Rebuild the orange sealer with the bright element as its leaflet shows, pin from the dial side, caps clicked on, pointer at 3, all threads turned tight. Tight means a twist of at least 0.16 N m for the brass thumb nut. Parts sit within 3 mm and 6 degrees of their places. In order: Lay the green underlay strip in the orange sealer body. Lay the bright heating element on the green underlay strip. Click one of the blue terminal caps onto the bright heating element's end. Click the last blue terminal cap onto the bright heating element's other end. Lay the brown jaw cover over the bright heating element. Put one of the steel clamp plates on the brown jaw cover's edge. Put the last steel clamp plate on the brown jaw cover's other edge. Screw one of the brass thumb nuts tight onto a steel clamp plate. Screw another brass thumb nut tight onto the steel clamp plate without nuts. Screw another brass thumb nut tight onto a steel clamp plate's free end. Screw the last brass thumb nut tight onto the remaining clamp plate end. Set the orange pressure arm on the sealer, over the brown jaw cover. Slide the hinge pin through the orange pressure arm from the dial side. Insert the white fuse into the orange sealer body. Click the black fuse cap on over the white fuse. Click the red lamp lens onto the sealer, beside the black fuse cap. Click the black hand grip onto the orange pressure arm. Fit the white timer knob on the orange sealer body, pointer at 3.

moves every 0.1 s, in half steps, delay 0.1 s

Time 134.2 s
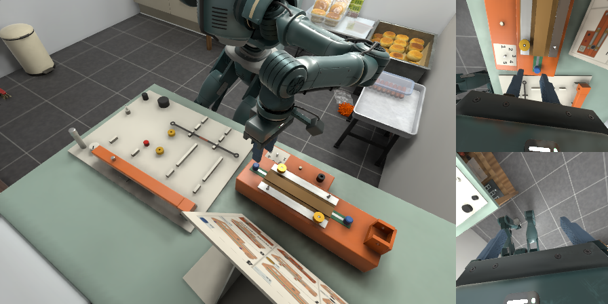C552 R408575479501600500437500578110e406533553 L520611339498600501436500424034e584576379

L409500527500410500500
L409502527500408500500
L409506527500408500500e431514470
L409510527502410501500
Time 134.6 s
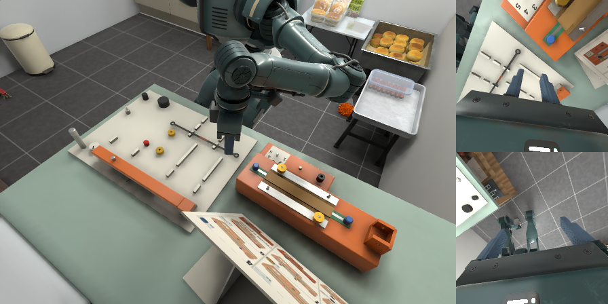C552 R408575480501600500437500578110e406533553 L501611345498600500495500400034e569582371

L409512527503410499500e429508478
L409516527503410499500e427502481
L410518525499410497500e424494484
L410522525499410497500e422492488
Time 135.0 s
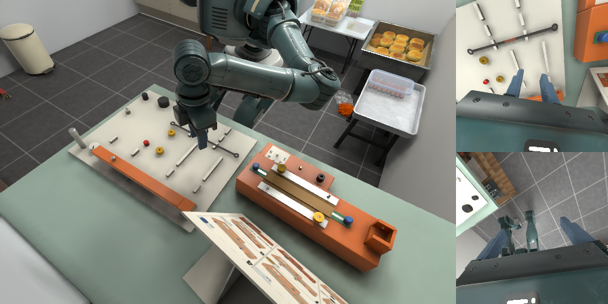C552 R408575479501600500437500578110e406533553 L482613351499600501557502418034e554583366

L409528527498410499500e426494493
L412532526499410502500e426502497
L417540525499418502500e432512501
L428548523500428500500
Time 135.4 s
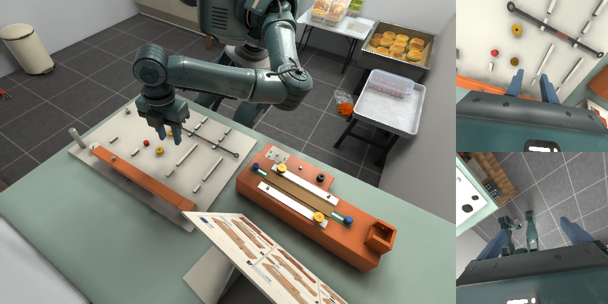C552 R408575480501600500437500578110e406533553 L463619356500600500595501470034e538583365

L451544516500452500500
L477534506500474500500
L492520502
hold
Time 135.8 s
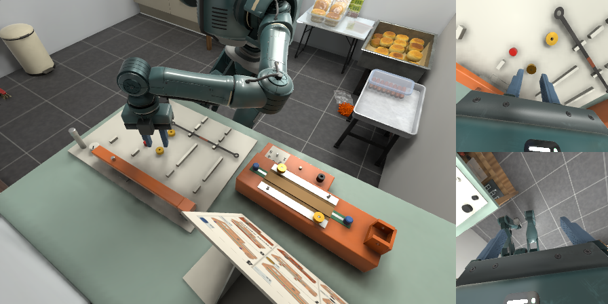C552 R408575480501600500437500578110e406533553 L454628359500600501600500500034e528586365

hold
hold
L503510499499500502500
L502522501498502503500
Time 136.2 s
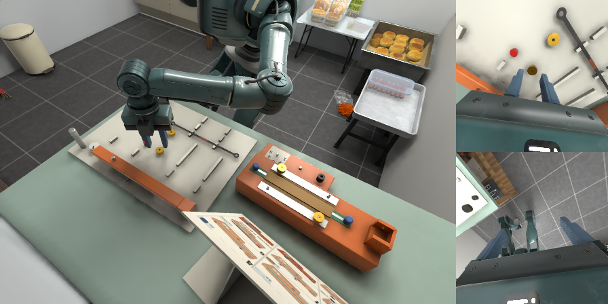C552 R408575480501600500437500578110e406533553 L454628359500600500600500500034e528587366

L502530501
L500530500
L500522500
L500512500
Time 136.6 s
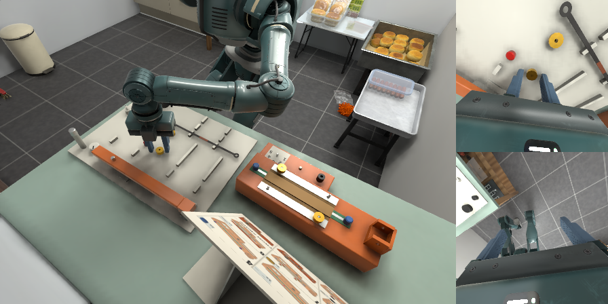C552 R408575480501600500437500578110e406533553 L454634359498600500600502499034e529589366

hold
hold
L500500500500500500466
hold
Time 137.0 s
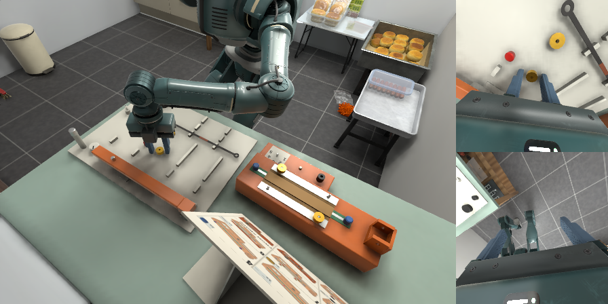C552 R408575480501600500437500578110e406533553 L454635360498600500600502499034e529589366

hold
hold
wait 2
L501486498
L505472496500496500500
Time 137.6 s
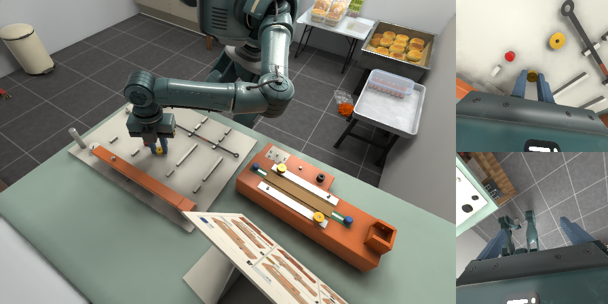C552 R408575480501600500437500578110e406533553 L454635360498600500600502499021e529589366

L521452490500484500500
L541438481500472500500
L564438468500456500500
L579444459501444498500
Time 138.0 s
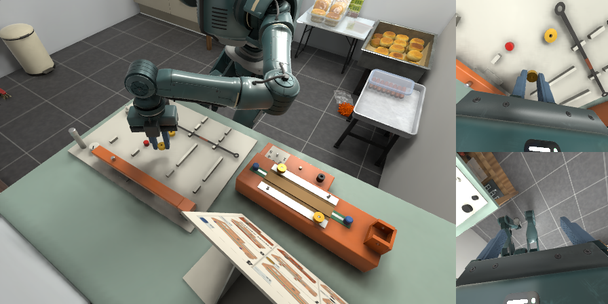C552 R408575480501600500437500578110e406533553 L458626357498600499600502510021e533586365

L586456456503438499500
L589464455500438500500
L592472454500436500500
L590476453498436499500
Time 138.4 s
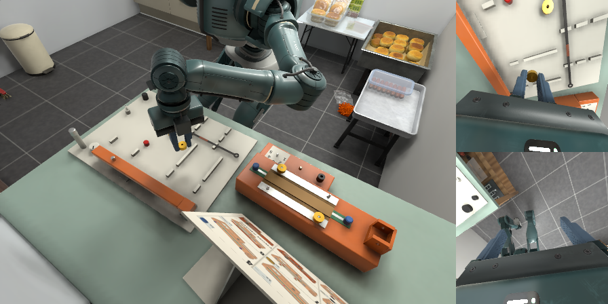C552 R408575480501600500437500578110e406533553 L476616348498600499586502551021e547582365

L591482452499438497500
L591486452500438500500
L593490453500438500500
L590492456500438500500
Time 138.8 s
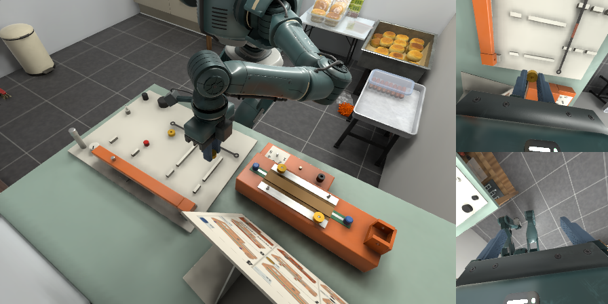C552 R408575480501600500437500578110e406533553 L495612338499600499554501584021e561580368

L590498456500438500500
L590502453500438500500
L586510456500440500500
L573518461499448497500
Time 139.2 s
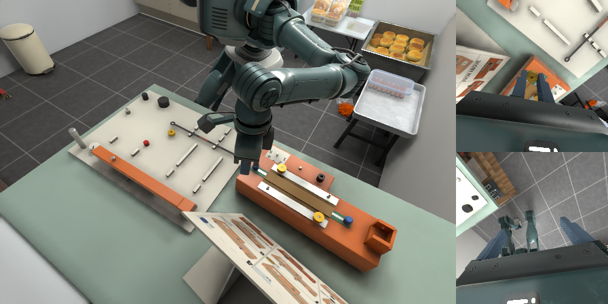C552 R408575480501600500437500578110e406533553 L515611328499600499510501599021e572579372

L550522475499464497500
L525522487498482499500
L510514495
hold
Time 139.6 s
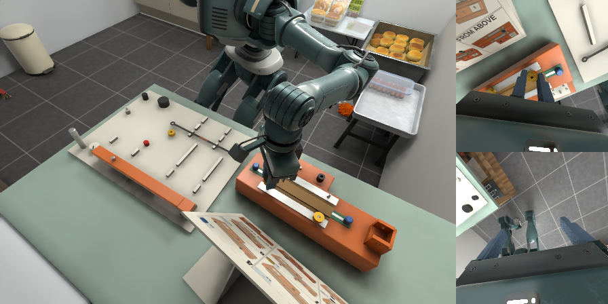C552 R408575479501600500437500578110e406533553 L525616322500600499482501598021e577579375

hold
hold
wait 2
L498504499
L498508499
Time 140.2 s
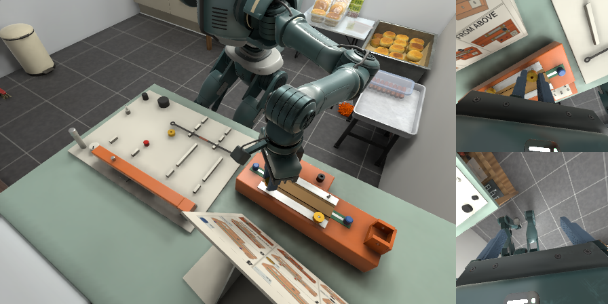C552 R408575480501600500437500578110e406533553 L526616322500600498482502598021e577579375

L498512499
L500512500
L501512498
L500512500
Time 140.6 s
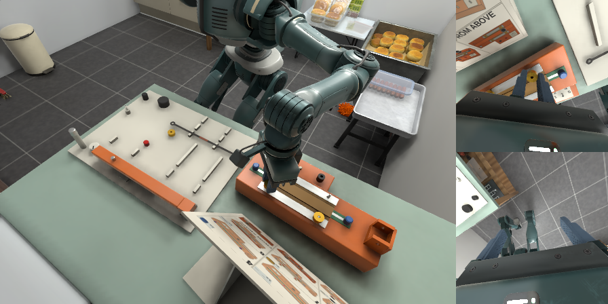C552 R408575480501600500437500578110e406533553 L526619322500600499482502598021e577579375

L500512500
L500510500
L500508500
hold
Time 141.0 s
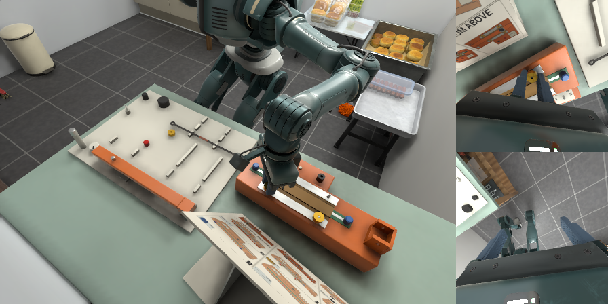C552 R408575480501600500437500578110e406533553 L526621322500600499482501598021e577579375

L500500500
hold
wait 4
L500500500500546500500
L500500500501592498500
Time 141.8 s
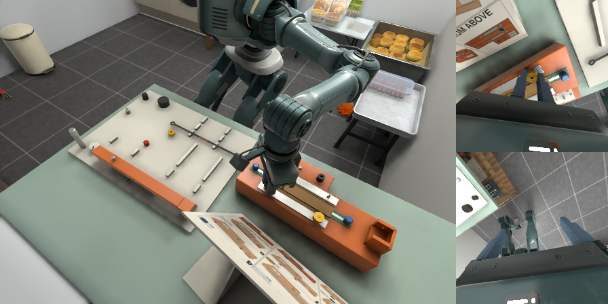C552 R408575480501600500437500578110e406533553 L526621322500600499482501598021e577579375

L500500500501612498500
L500500500501614498500
L500500500501614498500
L500500500501616498500
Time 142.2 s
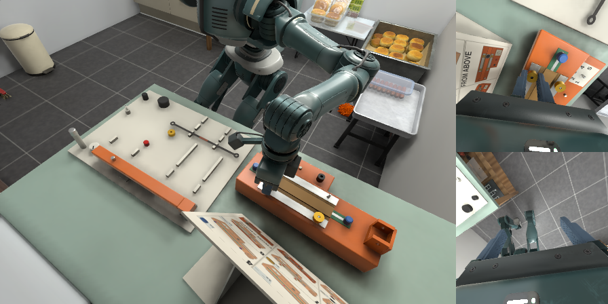C552 R408575480501600500437500578110e406533553 L526621322500600499552501585021e578579375

L500500500502616497500
L500500500502614497500
L498500499502614497500
L498500499501616498500
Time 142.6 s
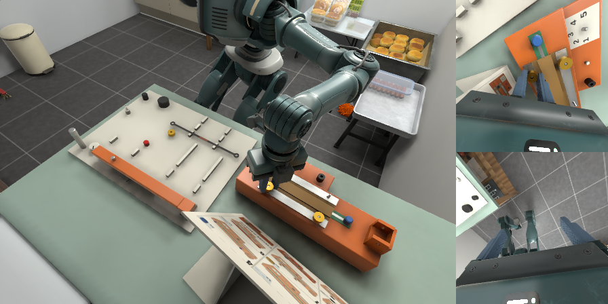C552 R408575480501600500437500578110e406533553 L526621322500600499598500518020e577579375

L498500499501616498500
L498500499501614498500
L498500499501616498500
L498500499501616498500
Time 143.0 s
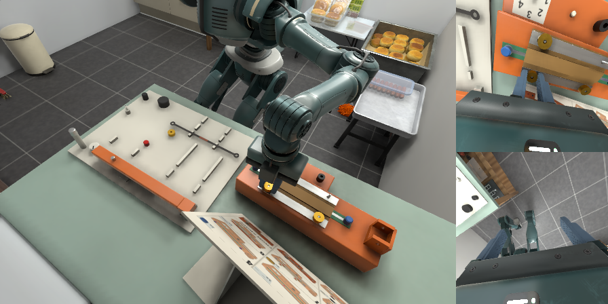C552 R408575480501600500437500578110e406533553 L526621322500600499579499439020e577580375

L498500499501616498500
L498500499501614498500
L498500499503614499500
L498500499503616499500
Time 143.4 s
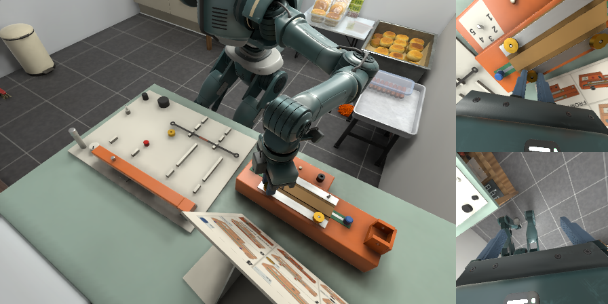C552 R408575480501600500437500578110e406533553 L526621322501600499508499400020e577580375

L498500499503616499500
L498500499501616498500
L498500499501616498500
L498500499501616498500
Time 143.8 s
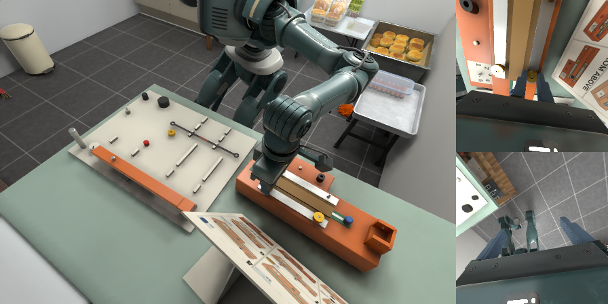C552 R408575480501600500437500578110e406533553 L526621322500600499431499428020e577580375

L500500500501614498500e501496498
L500500500502610497500
L500500500502590497500
L498500499501560498511
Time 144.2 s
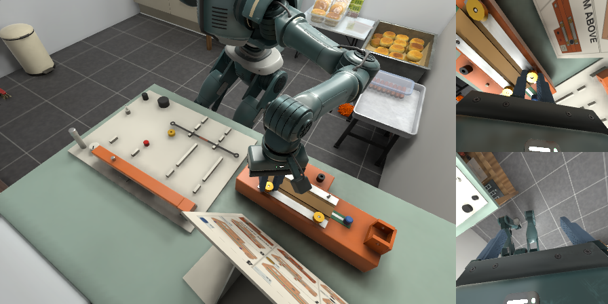C552 R408575479501600500437500578110e406533553 L526621322500600499400500502020e578579375

L498500499500492500500
L500500500500426500500
L502500501500392500500
L500498500499384502500
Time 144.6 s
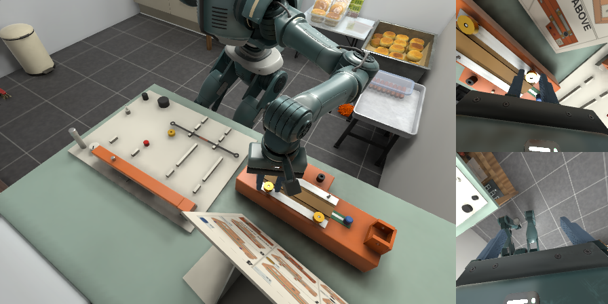C552 R408575480501600500437500578110e406533553 L526621321500600499400500502031e577580375

L500500500499386502500
L500500500499384502500
L500500500499386502500
L500500500499386502500
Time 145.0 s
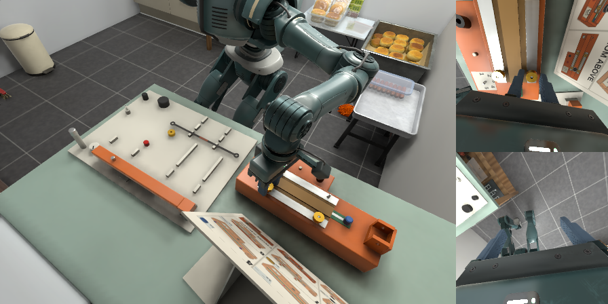C552 R408575480501600500437500578110e406533553 L526621322500600499432499427031e577580375

L500500500500386500500
Re500502500 L500500500500384500500e500494500
L500500500497384501500
L500498500497384501500
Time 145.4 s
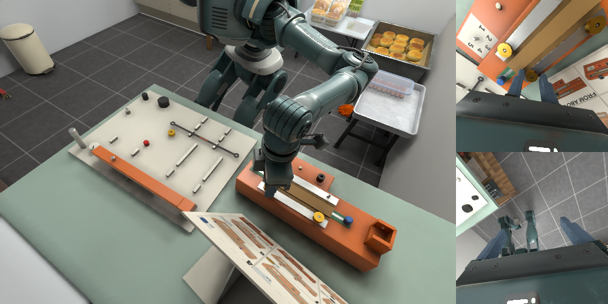C552 R408575480501600500437500578110e406533553 L526621322500600500508500400031e577579375

L500502500499386502500
L500502500499386502500
L500500500499386502500
L500498500499386502500
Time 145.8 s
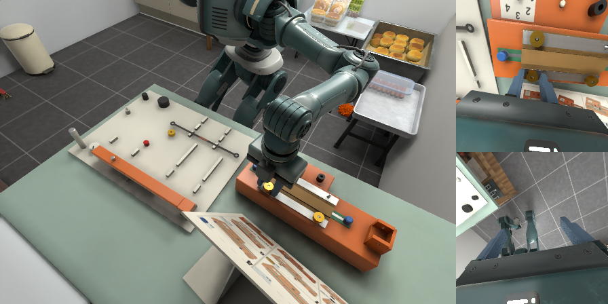C552 R408575479501600500437500578110e406533553 L526621321500600499580499440031e577579375

L500500500499386502500
L500500500499386502500
L500500500499384502500
L500500500499386502500
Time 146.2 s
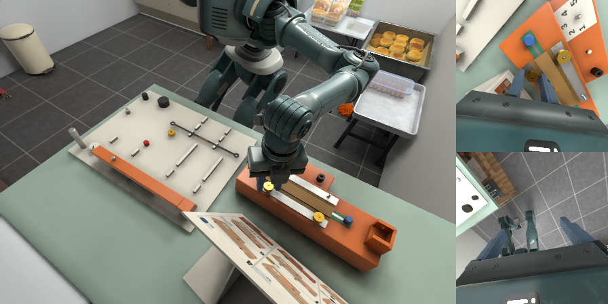C552 R408575480501600500437500578110e406533553 L526621322500600499598500519031e577579375

L500500500500384500500
L500500500500384500500
L500500500499384502500
L500500500499390502469
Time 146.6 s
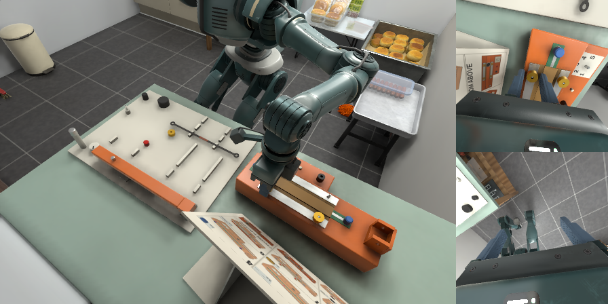C552 R408575480501600500437500578110e406533553 L526621321500600499551501586031e577580375

L500500500499410502500
L500500500500442500500
L500500500500510500500
L500500500501576498500
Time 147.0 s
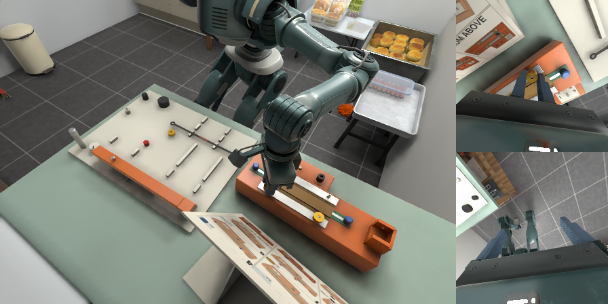C552 R408575480501600500437500578110e406533553 L526621322500600499489501599022e577580375

L500500500501608498500
L500500500501614498500
L500500500501616498500
L500500500501616498500
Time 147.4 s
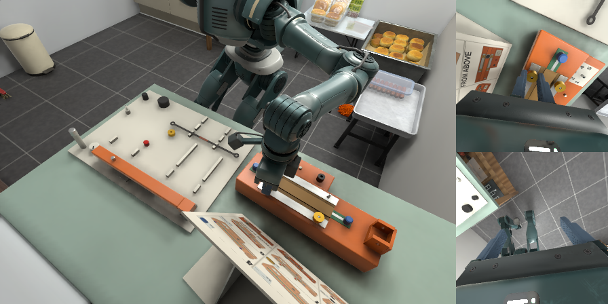C552 R408575480501600500437500578110e406533553 L526621322500600499553501585021e577580375

L500500500501614498500
L500500500501616498500e501494498
L498500499501616498500
L498500499502614497500
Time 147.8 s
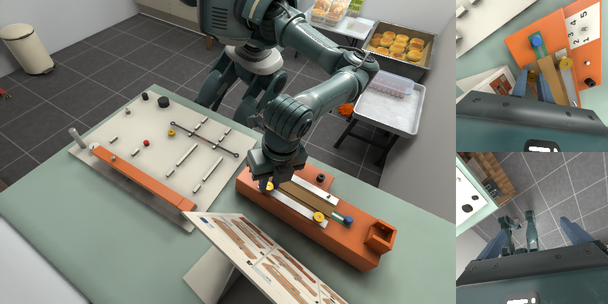C552 R408575480501600500437500578110e406533553 L526621322500600499599500517021e578579375

L498500499502614497500
L498500499501614498500
L498500499501616498500
L498500499501616498500
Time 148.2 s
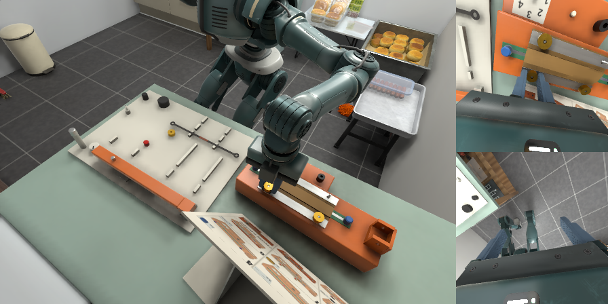C552 R408575480501600500437500578110e406533553 L526621322500600499579499439021e577579375

L498500499501614498500
L500500500501614498500
L500500500501614498500
L500500500501616498500
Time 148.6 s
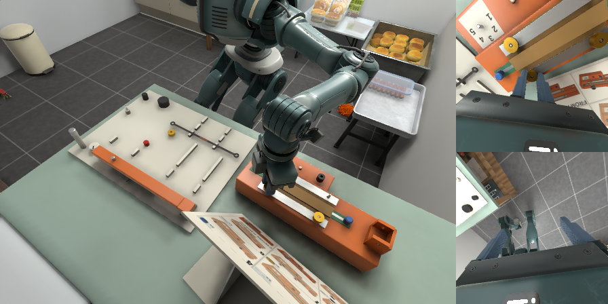C552 R408575480501600500437500578110e406533553 L526621322500600499507499400021e577580375

L500500500503616499500
L501500498503616499500
L501500498501616498500
L501500498501614498500
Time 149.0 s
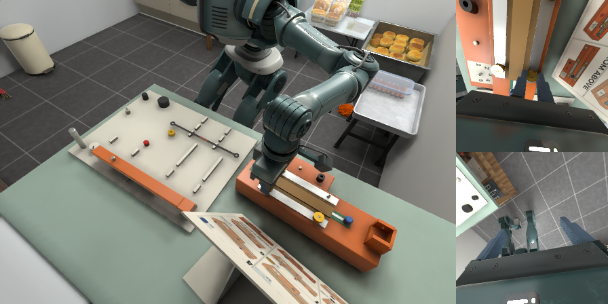C552 R408575480501600500437500578110e406533553 L526621322500600499430499429020e577580375

L501500498501614498500
L499500497501610498500
L499500497501592498500
L499500497501566498500
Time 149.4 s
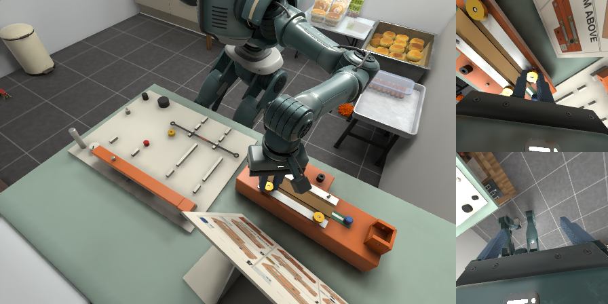C552 R408575480501600500437500578110e406533553 L526621322499600499400500503020e578580375

L499500497499536497500
hold
L498500499498502499500
hold
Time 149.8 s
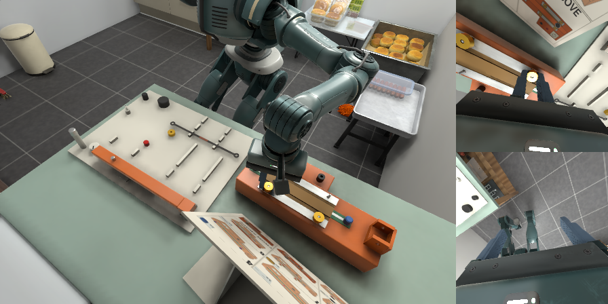C552 R408575480501600500437500578110e406533553 L526621322500600499406500534020e577580375

hold
L498500499500452500511
L498500499499406502500
L500500500497386501500
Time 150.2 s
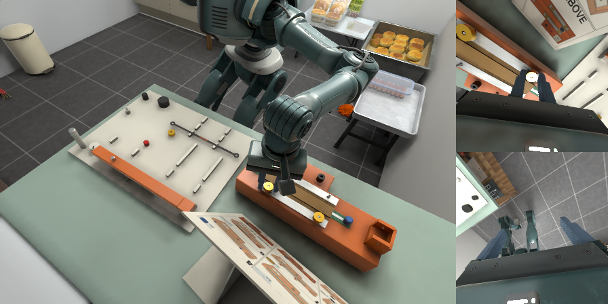C552 R408575480501600500437500578110e406533553 L526621322500600499401500512029e577580375

L501500498497386501500
L500500500499384502500
L500500500499386502500
L500500500499386502500
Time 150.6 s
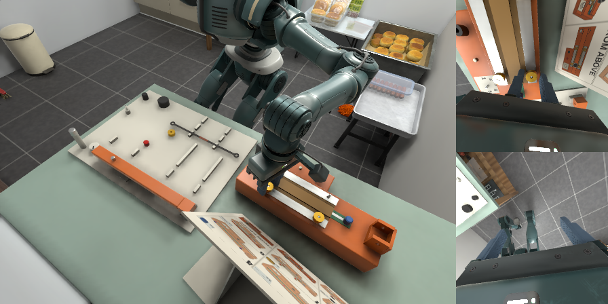C552 R408575479501600500437500578110e406533553 L526621322500600499424499434031e577580375

L500500500499384502500
L500500500499386502500
L500500500499386502500
L500500500499384502500
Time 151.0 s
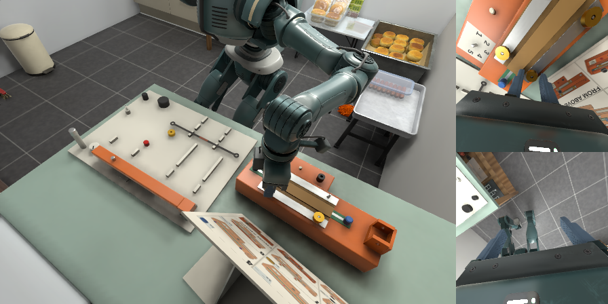C552 R408575480501600500437500578110e406533553 L526621322500600499498499400031e577580375

L500500500499384502500
L500500500499384502500
L500500500499384502500
L500500500499386502500
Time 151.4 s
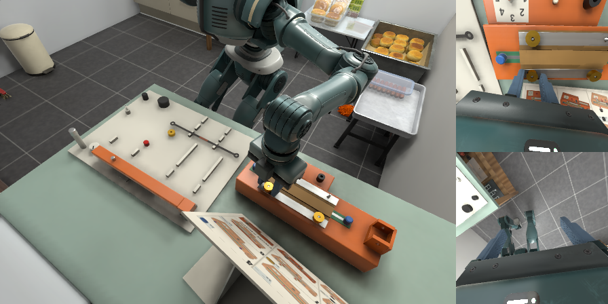C552 R408575480501600500437500578110e406533553 L526621322500600499573499432031e577580375

L500500500499386502500
L500500500499386502500
L500500500500386500500
L500500500500386500500
